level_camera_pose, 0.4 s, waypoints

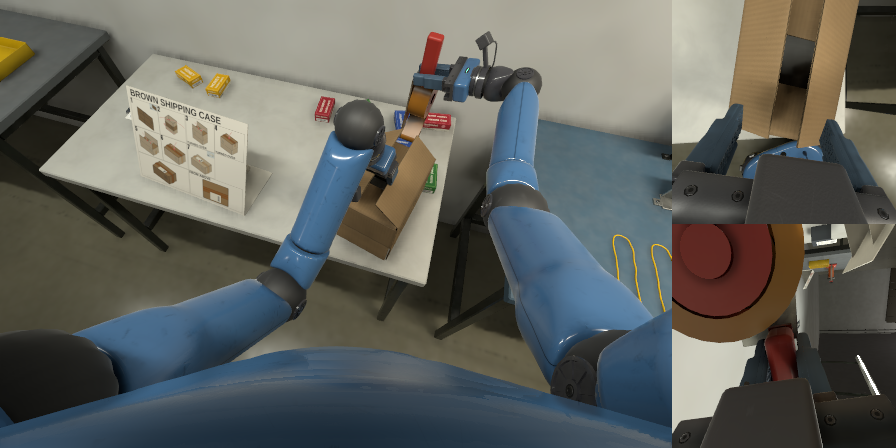R 209 489 687, -84 22 50, -48 11 -87, 26. L 82 544 435, 21 91 35, 87 -1 -50, 80. Base. Head 0 61. Camera 1655, 0 88 48, 100 0 0
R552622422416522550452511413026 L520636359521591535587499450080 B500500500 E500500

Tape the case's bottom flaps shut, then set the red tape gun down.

R552622422416522550452511413000 L520636359521591534587498450080 B500500499 E501500
